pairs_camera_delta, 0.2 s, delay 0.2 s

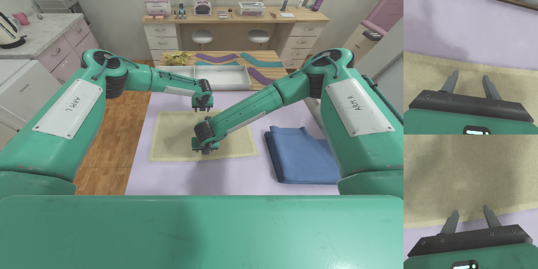R 13 73 696, -1 37 93, 100 -5 2, 59. L 2 -144 841, -2 27 96, 100 -3 3, 59. Base. Head 0 56. Camera 1489, 0 -55 -83

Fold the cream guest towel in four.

R: position x=-2 y=+15 z=+18 | L: position x=-1 y=+12 z=+19 | base forward=+0 left=+0 turn_left=+0.0
